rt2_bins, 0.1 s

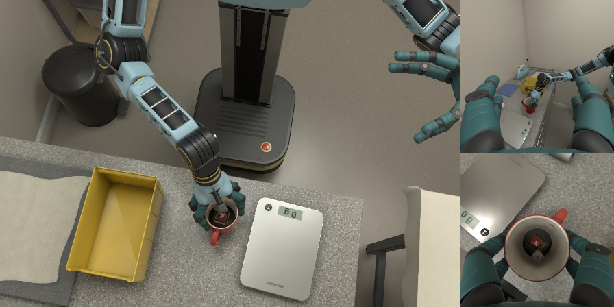R 568 22 68, 40 26 -88, 56 -83 1, 69, tips 19 -42 131, 19 43 131, -19 42 131, -19 -42 131. L 385 313 432, 36 -93 -7, -93 -35 -5, 112, tips 19 66 131, 19 -66 131, -19 -66 131, -19 66 131. Camera 726 76 1057, -30 -6 -95, -18 98 0

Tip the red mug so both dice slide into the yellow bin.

0 128 128 128 128 128 128 76 128 124 128 128 132 128 128 132 128 128 124 128 128 128 128 128 128 128 0 128 128 128 128 128 128 128 128 128 128 128 128
